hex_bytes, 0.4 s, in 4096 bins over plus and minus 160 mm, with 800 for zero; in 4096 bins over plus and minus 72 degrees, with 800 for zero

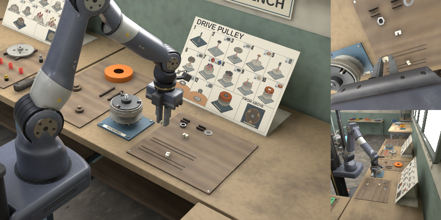R 37 930 1373, 0 100 0, 80 0 -61, 17. Base. Camera 1000, 3 54 84, 100 -5 0

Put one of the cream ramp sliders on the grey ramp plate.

6943EB5698017FD7DAE54800800800
